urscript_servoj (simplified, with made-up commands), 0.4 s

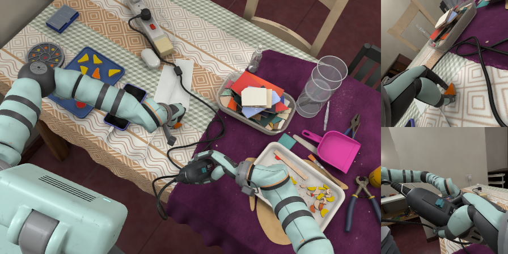R joints 95 57 -97 92 -13 61 117, 448 -32 162, -74 49 -47, 46 87 18, 22, tips 10 17 104, 17 56 106, 2 49 104. L joints 78 51 -77 101 61 -78 102, 584 133 13, 0 0 -100, -100 0 0, 6, tips 12 -26 105, 13 -53 105, 5 -37 56. Torso joints 170. Base. Camera 126 -202 1155, 38 23 -90, 63 -77 7
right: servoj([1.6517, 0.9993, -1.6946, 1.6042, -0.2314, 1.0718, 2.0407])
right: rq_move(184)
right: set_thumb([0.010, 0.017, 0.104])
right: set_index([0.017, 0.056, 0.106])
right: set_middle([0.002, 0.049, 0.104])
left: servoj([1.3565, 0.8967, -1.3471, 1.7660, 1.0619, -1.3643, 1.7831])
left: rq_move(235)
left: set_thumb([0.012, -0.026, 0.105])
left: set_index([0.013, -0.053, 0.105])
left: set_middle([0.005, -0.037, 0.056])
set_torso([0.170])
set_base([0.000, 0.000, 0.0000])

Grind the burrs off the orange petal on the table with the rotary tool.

right: servoj([1.6532, 0.9990, -1.6958, 1.6031, -0.2328, 1.0717, 2.0416])
right: rq_move(230)
right: set_thumb([0.014, 0.029, 0.103])
right: set_index([0.017, 0.046, 0.104])
right: set_middle([0.003, 0.048, 0.104])
left: servoj([1.3742, 0.9909, -1.3940, 1.7231, 1.1515, -0.8868, 1.0381])
left: rq_move(255)
left: set_thumb([0.014, -0.033, 0.103])
left: set_index([0.014, -0.046, 0.104])
left: set_middle([0.005, -0.037, 0.057])
